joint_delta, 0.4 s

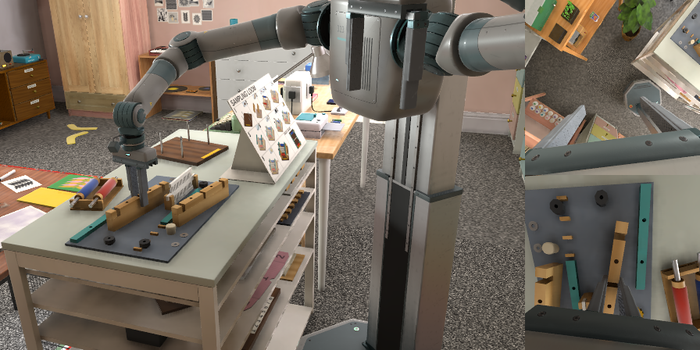R joints 75 46 -100 88 -100 69 11, 628 -331 49, 0 0 -100, 54 -84 0, 22. L joints 123 76 -85 124 -61 115 -125, 384 420 495, 0 0 -100, 0 -100 0, 128. Torso joints 856. Base. Camera 923 1087 698, -41 -83 -38, -89 45 -2

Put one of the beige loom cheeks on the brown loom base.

R532519503531517529453478 L500501500501500500500500 B500500500
